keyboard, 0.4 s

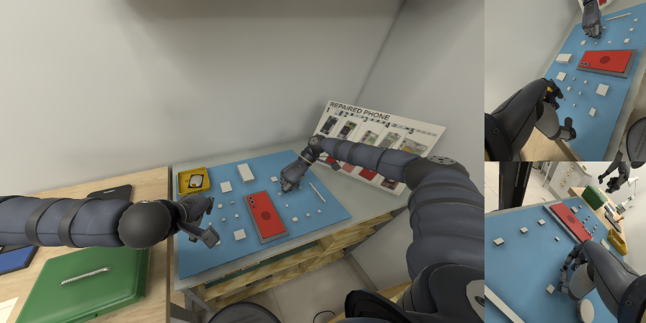R 205 562 424, -4 100 -3, -83 -5 -55, 8, tips 17 31 107, 18 64 108, 7 44 75, -10 40 66, -21 39 59. L -109 444 219, 0 100 0, -29 0 -96, 28, tips 16 -17 107, 16 -77 107, 6 -43 74, -10 -40 66, -21 -39 60. Base. Camera 1459, 0 68 73, 100 0 0

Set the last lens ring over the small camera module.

R> x7 thumb 0 5 0 index 1 -5 0 L> x1
